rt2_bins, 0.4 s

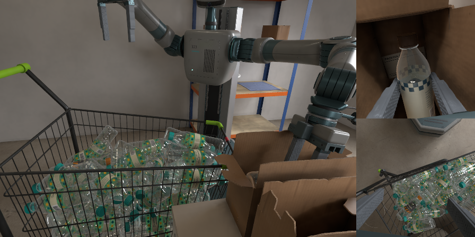R 644 -96 1053, 0 0 -100, 0 100 0, 128. L 695 575 726, 22 -10 -97, 75 65 10, 58. Camera 1223 562 1096, -76 -51 -41, -56 83 1

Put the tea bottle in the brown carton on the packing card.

0 128 128 128 128 128 128 0 127 127 121 128 128 128 143
